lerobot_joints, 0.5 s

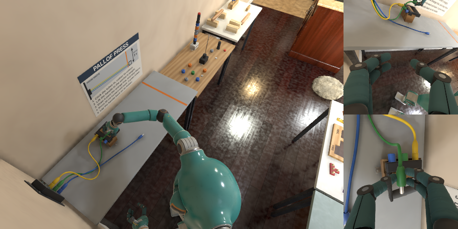R joints 20 73 5 92 61 -79 49, 487 -584 151, 45 -17 -88, 62 -65 44, 14, tips 0 -15 144, 12 16 146, -12 16 146. L joints 31 20 -20 126 -118 79 -90, 375 -36 163, 18 -84 -52, -88 -37 30, 40, tips 0 29 145, 12 -28 146, -12 -28 146. Torso joints 479. Base. Camera 281 213 1405, -19 -55 -81, -96 26 4
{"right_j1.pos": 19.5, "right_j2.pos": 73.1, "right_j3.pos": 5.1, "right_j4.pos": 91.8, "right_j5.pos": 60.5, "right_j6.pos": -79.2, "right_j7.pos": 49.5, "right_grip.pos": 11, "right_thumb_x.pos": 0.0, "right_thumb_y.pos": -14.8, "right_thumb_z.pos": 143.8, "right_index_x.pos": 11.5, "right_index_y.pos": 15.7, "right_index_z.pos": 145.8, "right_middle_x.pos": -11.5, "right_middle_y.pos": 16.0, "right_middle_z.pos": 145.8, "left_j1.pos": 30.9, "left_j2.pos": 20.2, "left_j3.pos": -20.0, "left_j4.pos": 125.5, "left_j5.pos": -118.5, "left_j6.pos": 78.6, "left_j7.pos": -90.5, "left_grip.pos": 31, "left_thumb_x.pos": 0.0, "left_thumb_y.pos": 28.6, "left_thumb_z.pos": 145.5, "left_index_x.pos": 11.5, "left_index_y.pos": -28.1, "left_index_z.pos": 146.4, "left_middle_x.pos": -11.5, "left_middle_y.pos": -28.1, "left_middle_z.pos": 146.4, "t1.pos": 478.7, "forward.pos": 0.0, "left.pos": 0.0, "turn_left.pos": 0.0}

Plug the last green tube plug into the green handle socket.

{"right_j1.pos": 36.9, "right_j2.pos": 61.7, "right_j3.pos": -11.8, "right_j4.pos": 84.9, "right_j5.pos": 38.3, "right_j6.pos": -71.7, "right_j7.pos": 55.9, "right_grip.pos": 0, "right_thumb_x.pos": 0.0, "right_thumb_y.pos": 13.7, "right_thumb_z.pos": 126.9, "right_index_x.pos": 11.5, "right_index_y.pos": -8.4, "right_index_z.pos": 134.0, "right_middle_x.pos": -11.5, "right_middle_y.pos": -9.0, "right_middle_z.pos": 134.0, "left_j1.pos": 30.9, "left_j2.pos": 20.2, "left_j3.pos": -20.0, "left_j4.pos": 125.5, "left_j5.pos": -118.4, "left_j6.pos": 78.6, "left_j7.pos": -90.5, "left_grip.pos": 32, "left_thumb_x.pos": 0.0, "left_thumb_y.pos": 28.9, "left_thumb_z.pos": 145.5, "left_index_x.pos": 11.5, "left_index_y.pos": -28.4, "left_index_z.pos": 146.4, "left_middle_x.pos": -11.5, "left_middle_y.pos": -28.4, "left_middle_z.pos": 146.4, "t1.pos": 478.7, "forward.pos": 0.0, "left.pos": 0.1, "turn_left.pos": 0.0}
